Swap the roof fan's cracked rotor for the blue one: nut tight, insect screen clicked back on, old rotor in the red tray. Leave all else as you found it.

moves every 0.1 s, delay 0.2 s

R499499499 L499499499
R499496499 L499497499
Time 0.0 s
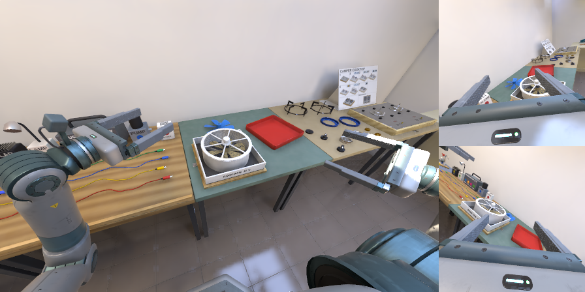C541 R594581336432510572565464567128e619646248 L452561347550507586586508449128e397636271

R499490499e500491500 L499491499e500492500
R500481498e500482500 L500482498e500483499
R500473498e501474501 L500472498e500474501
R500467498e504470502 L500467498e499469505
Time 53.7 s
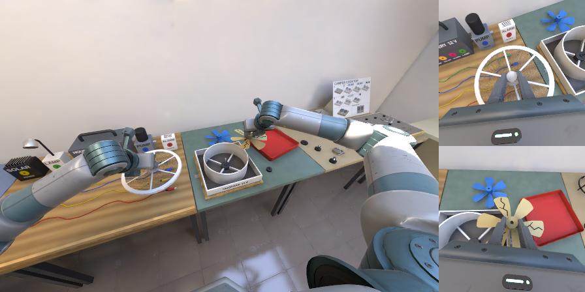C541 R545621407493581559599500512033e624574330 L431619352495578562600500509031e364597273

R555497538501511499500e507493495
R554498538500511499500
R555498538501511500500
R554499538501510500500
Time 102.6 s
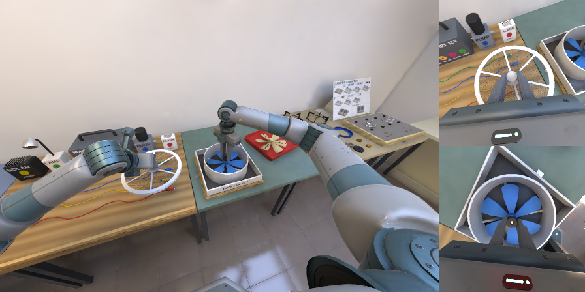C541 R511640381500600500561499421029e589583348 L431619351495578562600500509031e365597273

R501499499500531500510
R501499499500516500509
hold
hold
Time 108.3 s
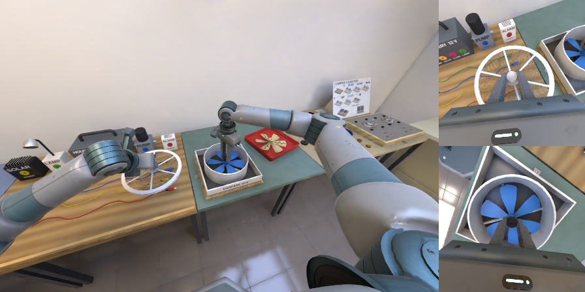C541 R511641381500600500444500583029e590574350 L431619351495578562600500509031e365597273

R502499500500567501500
R502499500500567501500
R502499499500567500500
R502499499499566500500
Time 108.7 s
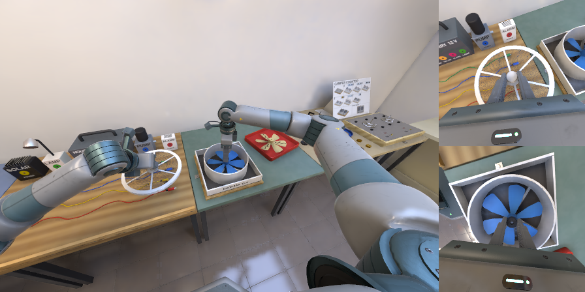C541 R511641381500600500518500598029e590576349 L431619351495578562600500509031e365597273

R501499499499566500500
R501499499499566500500
R501499499500566501500
R501499499500564501500e497505500
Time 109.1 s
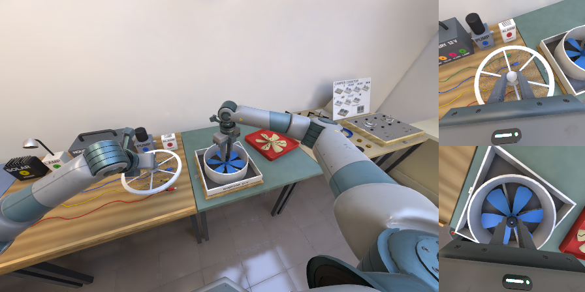C541 R511641381500600500582500558029e590578349 L431619351495578562600500509031e365597273

R501499499500554501500
R501499499500542501500
R501499499500533501500
R501499499500529501500
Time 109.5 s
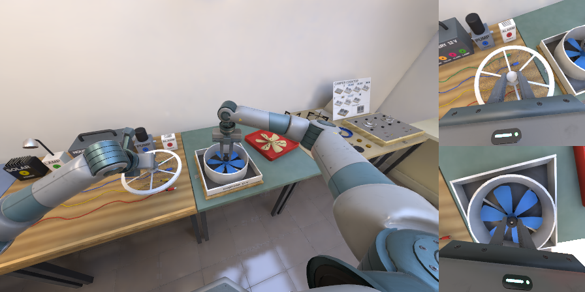C541 R511641381501600500599499488029e589580349 L431619351495578562600500509031e365597273

R501499499500528500500
R501499499500528500500
R501499499500528500500
R501499499500528500500
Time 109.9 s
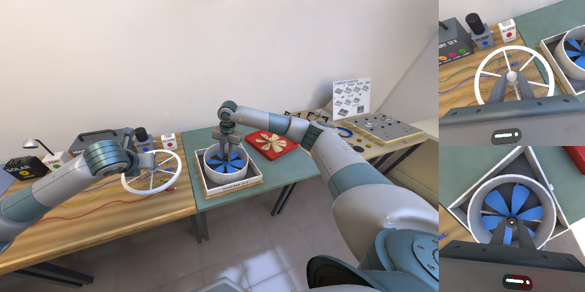C541 R511641381500600500588499453029e589581348 L431619351495578562600500509031e365597273

R501499499500528500500
R501499499500528500500
R501499499500528500500
R501499499500528500500
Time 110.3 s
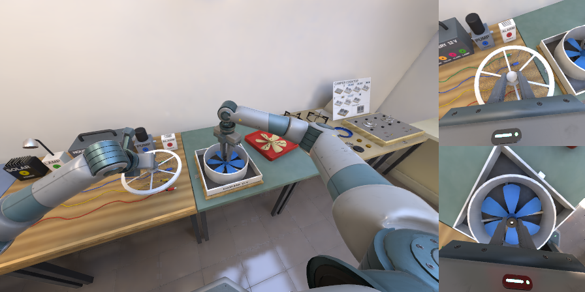C541 R511641381501600500569499428029e589582348 L431619351495578562600500509031e365597273

R500499499500523500500
R500499499500517500500
R500499499500512500500
R500499499500510500500
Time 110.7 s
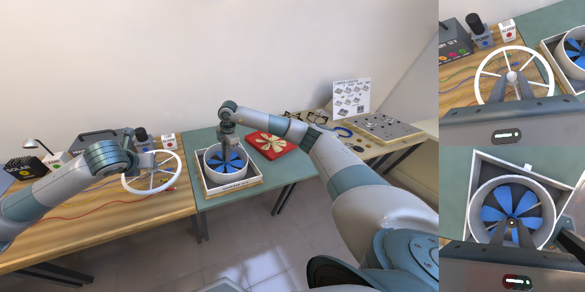C541 R511641381500600500544499410029e588584348 L431619351495578562600500509031e365597273

R500499499500509500500
R500499499501510500500
R500499499501515500500
R500499499500521500500
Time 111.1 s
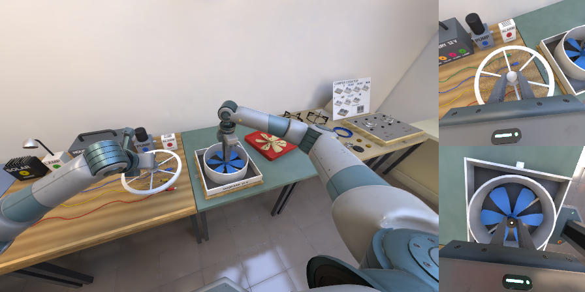C541 R511641381500600499531499405027e588584348 L431619351495578562600500509031e365597273

R500499499500499500500
hold
hold
hold
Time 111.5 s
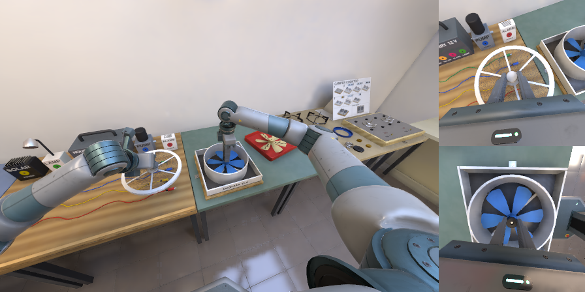C541 R511641381500600500519500402028e588585348 L431619351495578562600500509031e365597273

hold
R500499499500504500500
R500499499500509500500
R500499499500513500500
